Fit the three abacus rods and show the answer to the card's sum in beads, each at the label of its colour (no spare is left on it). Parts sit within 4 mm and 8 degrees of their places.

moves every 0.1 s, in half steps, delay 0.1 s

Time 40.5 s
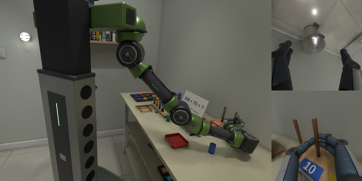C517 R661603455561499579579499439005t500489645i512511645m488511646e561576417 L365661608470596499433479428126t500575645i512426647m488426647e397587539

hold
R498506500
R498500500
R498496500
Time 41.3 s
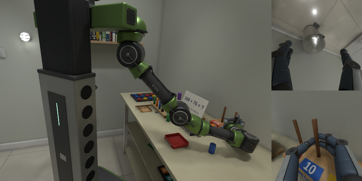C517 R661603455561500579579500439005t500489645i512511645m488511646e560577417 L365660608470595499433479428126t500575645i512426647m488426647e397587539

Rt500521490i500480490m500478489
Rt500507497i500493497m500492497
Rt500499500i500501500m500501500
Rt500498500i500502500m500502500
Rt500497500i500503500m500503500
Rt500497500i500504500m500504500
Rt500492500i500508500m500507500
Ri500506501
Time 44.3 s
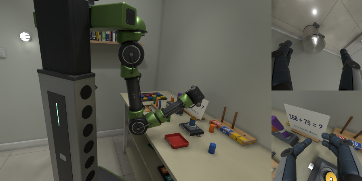C517 R603587483562552559572492432026t500478645i512521646m488521646e509602432 L365661609470596499433479428126t500575645i512426647m488426647e397587539

R384496584487516541500
R384496584489514541500
R384496584489514539500
R384496584491514539500
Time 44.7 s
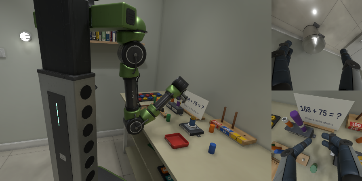C517 R581587499552571548566503425026t500478645i512521646m488521646e503603434 L365661609470596499433479428126t500575645i512426647m488426647e397587539

R384498584491516541500
R384496584493516541500
R386496584492518543500
R387496582492520543500
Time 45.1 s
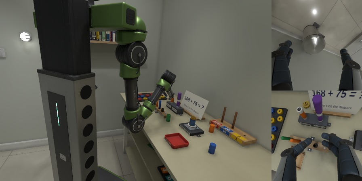C517 R564587511540583540557512419026t500478645i512521646m488521646e503603436 L365661609470596499433479428126t500575645i512426647m488426647e397587539

R389500583492522543500
R391506579490522543500
R396516575489522543500
R404536571483520540500
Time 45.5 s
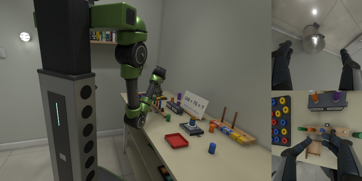C517 R545588525523592531543519412026t500478645i512521646m488521646e505602443 L365661609470596499433479428126t500575645i512426647m488426647e397587539

R413554566477518537500
R426574555474512533500
R442582545472508527500
R462572529478502517500
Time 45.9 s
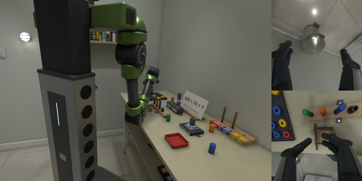C517 R531597536505598517530514406026t500478645i512521646m488521646e505601450 L365661609470596499433479428126t500575645i512426647m488426647e397587539

R478554515485500510500
R489532507493500505500
R496520501498500504500
R498512500
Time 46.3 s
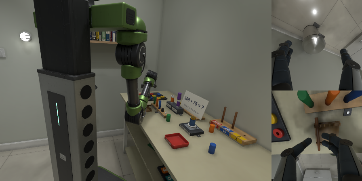C517 R527606539499600508529508405026t500478645i512521646m488521646e505601452 L365661609470596499433479428126t500575645i512426647m488426647e397587538

hold
R500502498
R500500498500500500500
R500500498
hold
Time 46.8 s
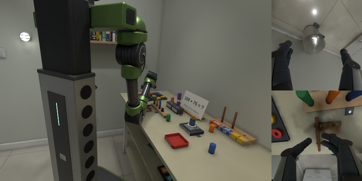C517 R526608539498600507529508405026t500478645i512521646m488521646e505601451 L365661609470596499433479428126t500575645i512426647m488426647e397587538

hold
hold
hold
R502500496
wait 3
R502514496498500500500t500503500i500496500m500496500
R502530496t500504499i500497499m500497499
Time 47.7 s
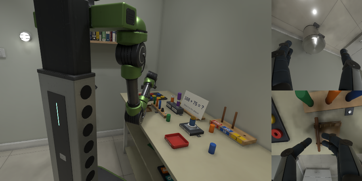C517 R527608539498600507529508405026t500478645i512521646m488521646e505601451 L365661609470596499433479428126t500575645i512426647m488426647e397587539

R502540496t500514495i500489497m500489497
R502540496t500501500i500499500m500499500
R501536496500500502500t500510497i500492498m500492498
R500532498t500496503i500502502m500503502
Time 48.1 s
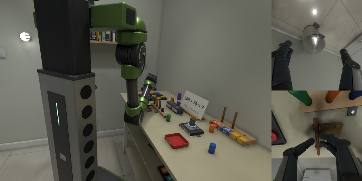C517 R527613539498600506529507405010t500487643i512514645m488514645e504601449 L365661609470596499433479428126t500575645i512426647m488426647e397587538

R500526498t500504499i500496499m500497499
R500520498t500494503i500504502m500504502
R501514496
R500508498
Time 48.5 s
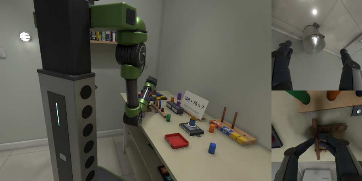C517 R527619539498600506529506405012t500486644i512514646m488514646e503602447 L365661609470596499433479428126t500575645i512426647m488426647e397587539

R500504498
hold
hold
hold
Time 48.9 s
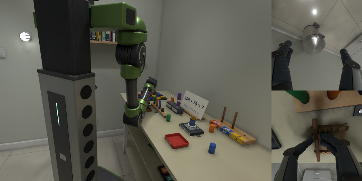C517 R527620539498600506529507405017t500482646i512517647m488516647e503602446 L365661609470596499433479428126t500575645i512426647m488426647e397587539

Rt500505500i500495500m500495500
Rt500506500i500494500
Rt500506500m500494500
Rt500506500i500494500m500494500
Rt500507497i500494498m500495498
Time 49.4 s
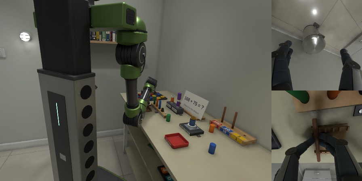C517 R527620539498600506529507405009t500487646i512513647m488513647e503602446 L365661609470596499433479428126t500575645i512426647m488426647e397587539

Rt500519490i500485493m500485493
Rt500530481i500476487m500476487
Rt500532478i500474485m500474485
Rt500531480i500473485m500473485
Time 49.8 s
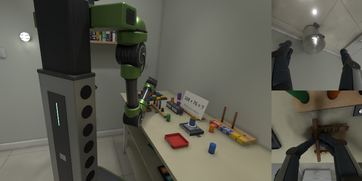C517 R527620539498600506529507405005t500489645i512512647m488512647e503602446 L365661609470596499433479428126t500575645i512426647m488426647e397587539

Ri500472485
R500496498t500529482m500472485
R500484498
R502466496
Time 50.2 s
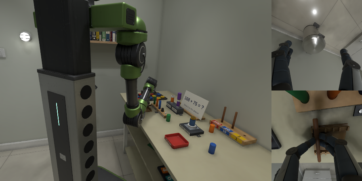C517 R527619539498600506529507405005t500490644i512512647m488512647e503602447 L365661609470596499433479428126t500575645i512426647m488426647e397587539

R509436493500500498500
R516410488
R525388479503498494500
R534376472505498489500
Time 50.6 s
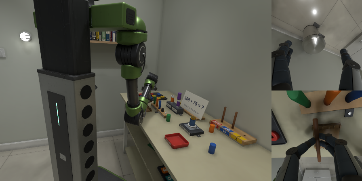C517 R528609538499600506529507405005t500490644i512512647m488512647e504601450 L365661609470596499433479428126t500575645i512426647m488426647e397587539

R545374463508496481500
R554378454511496475500
R570394442514496471500
R583414432514496468500
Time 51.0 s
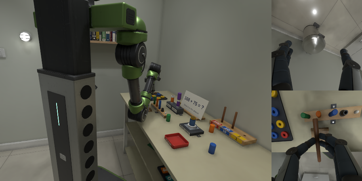C517 R536588532509599512532509406005t500490644i512512647m488512647e509599457 L365661609470596499433479428126t500575645i512426647m488426647e397587539

R596444424514496466500
R605466417514494466500
R610486413516494466500
R612494411517494464500
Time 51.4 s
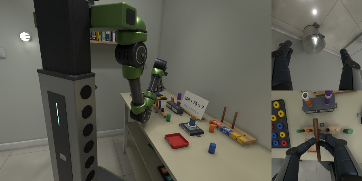C517 R552579520527594521537510408005t500490644i512512647m488512647e513599454 L365661609470596499433479428126t500575645i512426647m488426647e397587538

R612500411517496464500
R612500413517496464500t500528483i500471484m500471484
R612502413517496464500
R614502414515496464500
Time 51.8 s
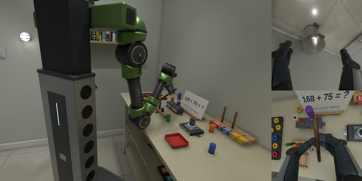C517 R572578506544584531542512410005t500490644i512512647m488512647e512601443 L365661608470596499433479428126t500575645i512426647m488426647e397587539

R614502412515496464500
R614502412515496464500
R612502411517494464500
R612502413517494464500
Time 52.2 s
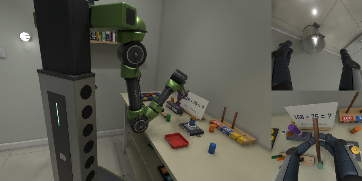C517 R593579490560568541547511413005t500490644i512512647m488512647e509603435 L365661609470596499433479428126t500575645i512426647m488426647e397587539

R612502411517496464500
R614502412517496464500
R614502412517496464500
R614502414517496464500
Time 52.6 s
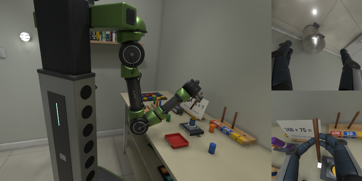C517 R610579478570553548552509415005t500490644i512512647m488512647e510602432 L365661609470596499433479428126t500575645i512426647m488426647e397587539

R614504414517496464500
R614502414517496464500
R614502412517496464500
R614502412515496464500
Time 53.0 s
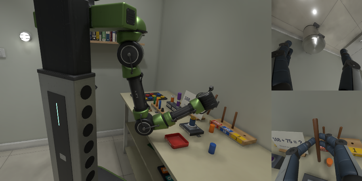C517 R632579463578530555556506418005t500490644i512512647m488512647e521600428 L365661608470596499433479428126t500575645i512426647m488426647e397587539

R614506414514496466500
R614510414514496468500
R612522415514496470500t500528484i500471483m500471483
R607534419511498475500
